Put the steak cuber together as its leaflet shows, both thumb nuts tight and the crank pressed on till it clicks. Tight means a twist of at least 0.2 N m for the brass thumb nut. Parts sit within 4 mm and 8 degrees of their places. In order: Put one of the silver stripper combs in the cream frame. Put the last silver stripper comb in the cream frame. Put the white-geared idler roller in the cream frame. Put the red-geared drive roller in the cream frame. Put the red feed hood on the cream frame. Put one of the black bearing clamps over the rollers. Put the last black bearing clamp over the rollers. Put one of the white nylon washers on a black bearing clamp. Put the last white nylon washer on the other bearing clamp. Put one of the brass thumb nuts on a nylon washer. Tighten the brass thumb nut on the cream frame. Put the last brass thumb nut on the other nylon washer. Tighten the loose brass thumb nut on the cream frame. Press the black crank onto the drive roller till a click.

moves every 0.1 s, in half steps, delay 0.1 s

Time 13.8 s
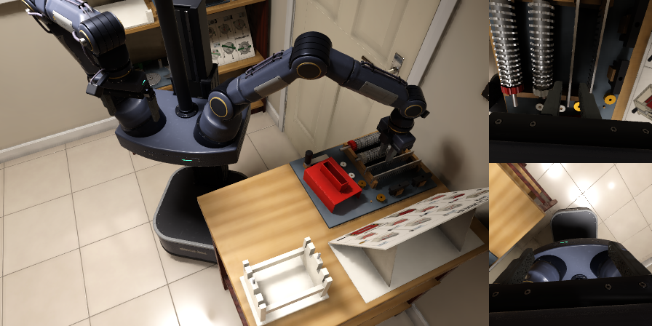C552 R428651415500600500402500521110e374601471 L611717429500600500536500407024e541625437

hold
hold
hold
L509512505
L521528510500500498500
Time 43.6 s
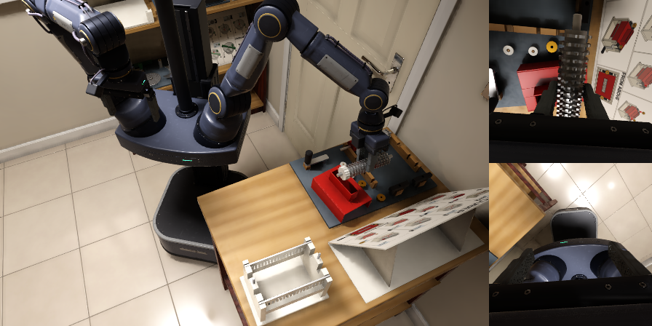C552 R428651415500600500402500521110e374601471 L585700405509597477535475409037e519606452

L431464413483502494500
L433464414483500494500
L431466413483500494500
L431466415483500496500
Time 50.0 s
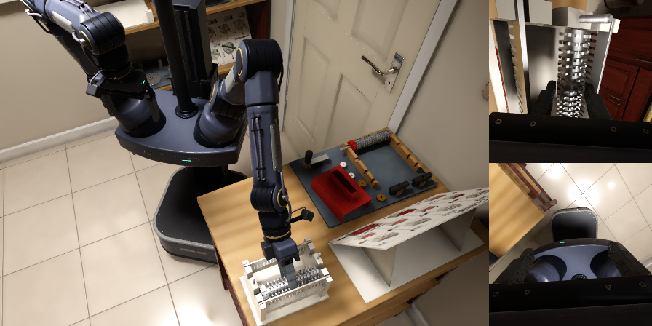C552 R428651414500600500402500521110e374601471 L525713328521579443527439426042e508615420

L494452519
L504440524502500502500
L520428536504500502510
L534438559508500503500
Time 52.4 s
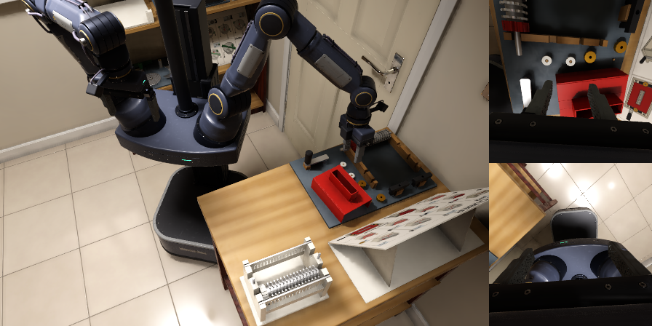C552 R428651415500600500402500521110e374601471 L584712428505599486536485408052e519606453

L554518595513500505500
L551518589513500505500e549532483
L549518585512500503500
L542514572510500503500
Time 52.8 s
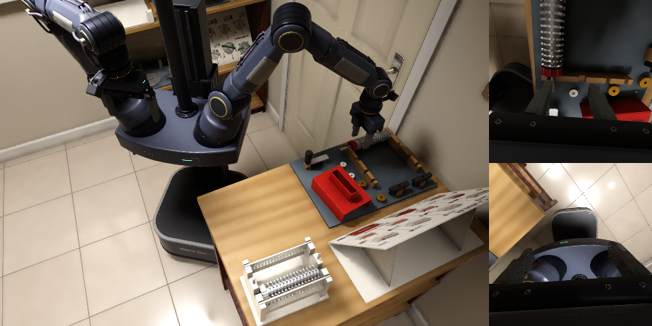C552 R428651415500600500402500521110e374601471 L594715445502600494536494407052e529612447

L527510551506500501500
L515504529504498500500
L503500510
hold
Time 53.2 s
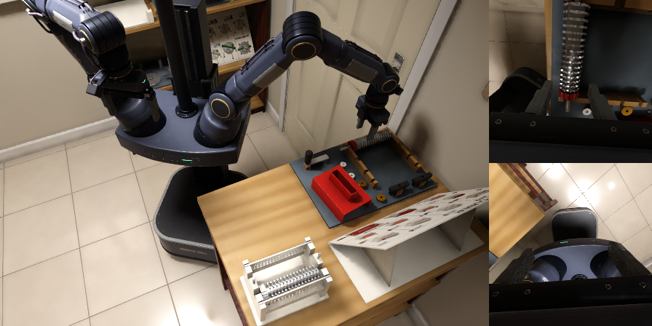C552 R428651415500600500402500521110e374601471 L601718456500600500536500407052e535617446

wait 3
L498498500
hold
hold
L509516505
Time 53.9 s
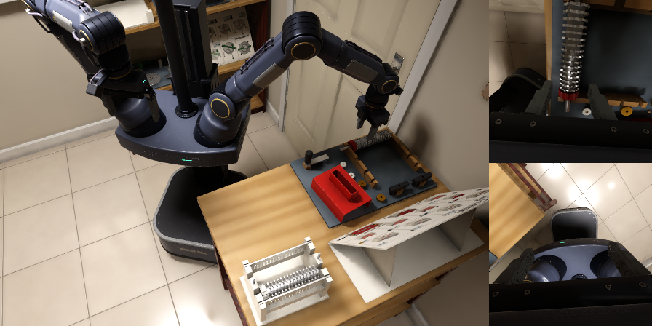C552 R428651415500600500402500521110e374601471 L601718456500600500536500407052e535617446

L521534508
L527544511
L526542513
L523540512500502500500
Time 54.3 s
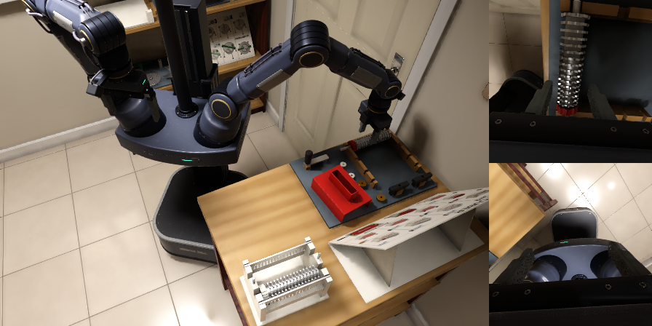C552 R428651415500600500402500521110e374601471 L605725458500600500536500407052e541622445

L519534510
L511520507
hold
hold
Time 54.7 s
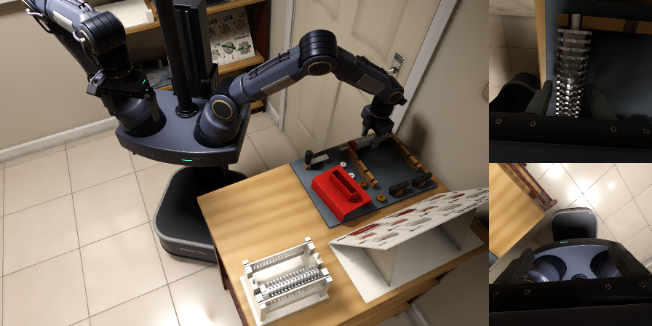C552 R428651415500600500402500521110e374601471 L609731459500600500535500406052e546628444

hold
L498498502500500500460
L498498502500500500460
L498498502500500500460
L498498500500500500460
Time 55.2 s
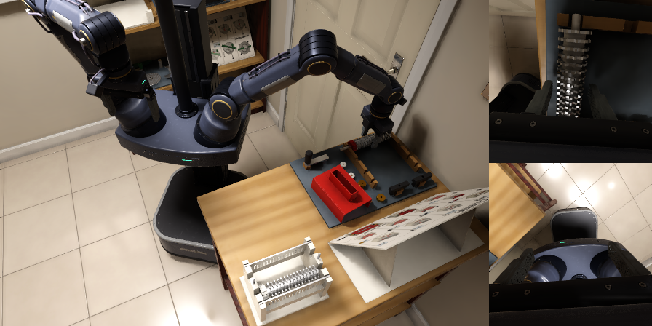C552 R428651415500600500402500521110e374601471 L609731459500600500535500407050e546628444

L500498500500500500463
hold
hold
hold
R508514483497502490460 L498470500
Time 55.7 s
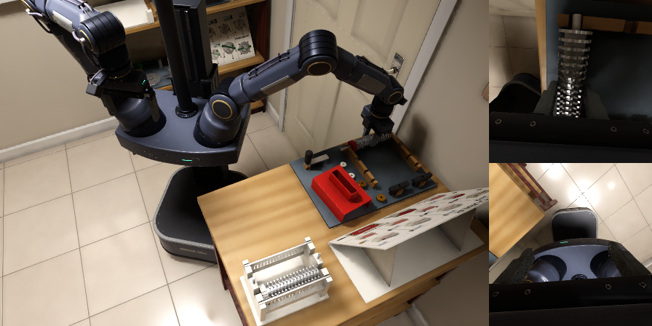C552 R428651415500600500402500521110e374601471 L609731459500600500536500407037e546628444

R520530464494502481460 L496438498
R529544447491504471460 L489410489
R534550440488504465460 L477400472
R536550438486504463460 L463412452
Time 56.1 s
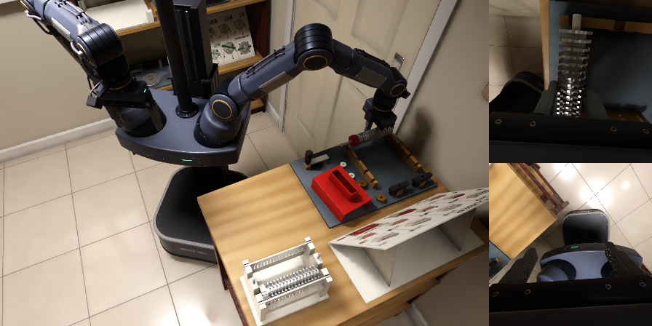C552 R432657408512599496403513523093e373601469 L608721458500600500535500407037e542622445

R536546438486504463460 L449434433
R538546438486504463466 L442452422
R538546438486504463500 L437458416
R538546440486504463500 L437464414
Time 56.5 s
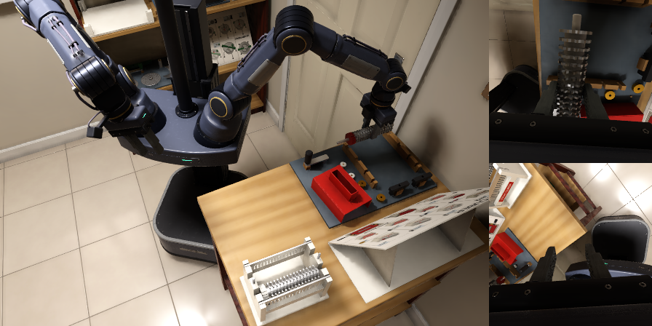C552 R440667394537592487411539523035e372603464 L599707445500600501536500407037e529612447

R534542442488504463500 L437468416
R534542442488504461500 L437470416
R534542440486506461500 L435470412
R532540442486506463500 L437470416
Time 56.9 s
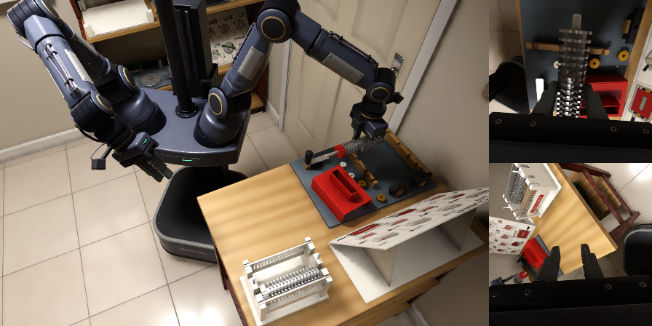C552 R449677381560577478426563521030e370607454 L585700426500600501536501407037e520606451

R534540442486504463500 L437468414
R532540442486504463500 L437470416
R532540442486504463500 L437470416
R534540440486504461500 L435470416
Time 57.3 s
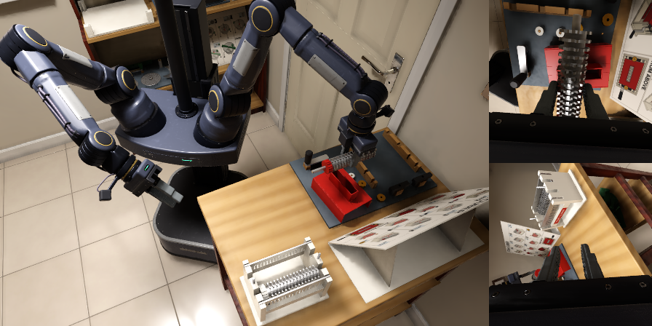C552 R456686368576557470445582516030e362619438 L572695408500600501536501407037e517605454

R536538440486504461500 L437470416498502500500
R542538435488506461500 L435470414
R545534433488506463500 L437470416
R553536430486504463500 L439470418
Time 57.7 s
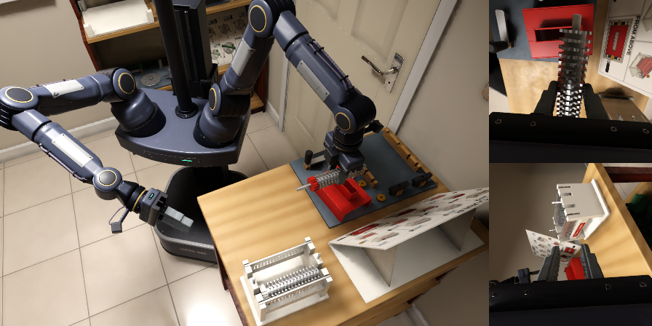C552 R464695355587532463470595510030e351651418 L558689389500600500535500406037e517605450

R559536428486504465500 L437470418
R566532433491504471500 L437470418
R569524443494504479500 L437470418
R562514457495504486500 L437470416
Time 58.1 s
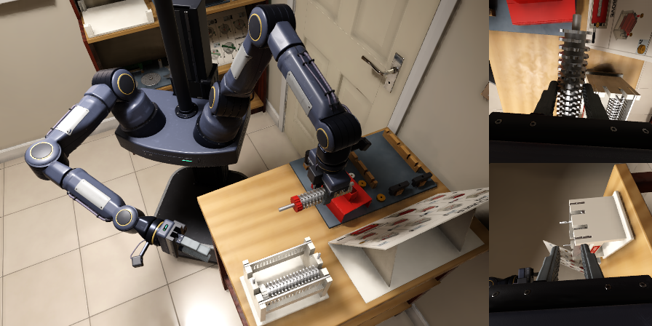C552 R477703339591507459493600503030e359688407 L545684370500600500535500406037e516607441

R549506473497502492500 L437474416
R527500487 L435482418
L435492418
L438516420
